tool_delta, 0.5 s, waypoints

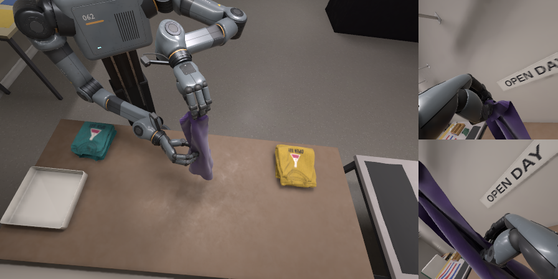R -4 669 327, 99 11 7, 7 0 -100, 13, tips 17 32 124, 25 61 124, 6 61 124, -14 62 121. L -8 455 344, 24 85 -47, -43 53 73, 0, tips 16 -45 120, 25 -59 124, 6 -58 123, -13 -54 121. Base. Camera 1085, 6 87 49, 100 -7 0

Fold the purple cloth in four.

R500499499500499500499t500500500i500500500m500500500r500500500 L513501488t504483492i499514494m500506497r500500500 B500500500
